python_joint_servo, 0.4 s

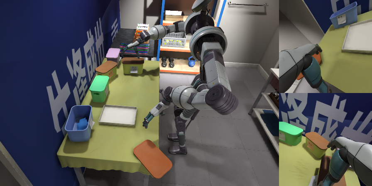R joints 35 69 -38 121 42 -52 57, 611 -317 227, 10 22 -97, 100 -4 9, 119, tips 22 -27 144, 30 143 145, 6 143 147. L joints 6 86 -48 138 6 -77 122, 332 437 99, 2 1 -100, -70 -71 -2, 119, tips 21 40 133, 30 -156 134, 6 -157 135. Torso joints 550. Base. Camera 385 1388 1125, 5 -78 -63, -100 -9 2
right.servo_j([0.604, 1.204, -0.664, 2.105, 0.726, -0.907, 0.997])
right.gripper.move(0.119)
right.move_thumb(0.022, -0.027, 0.144)
right.move_index(0.030, 0.143, 0.145)
right.move_middle(0.006, 0.143, 0.147)
left.servo_j([0.099, 1.509, -0.836, 2.416, 0.098, -1.352, 2.126])
left.gripper.move(0.119)
left.move_thumb(0.021, 0.040, 0.133)
left.move_index(0.030, -0.156, 0.134)
left.move_middle(0.006, -0.157, 0.135)
torso.move(0.550)
base.move(0.000, 0.000, 0.000)

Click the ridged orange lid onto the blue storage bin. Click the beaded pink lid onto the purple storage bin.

right.servo_j([0.757, 1.082, -0.786, 2.169, 0.750, -1.062, 0.887])
right.move_index(0.030, 0.144, 0.145)
right.move_middle(0.006, 0.144, 0.147)
left.servo_j([0.098, 1.510, -0.836, 2.416, 0.097, -1.349, 2.128])
left.move_middle(0.006, -0.156, 0.135)
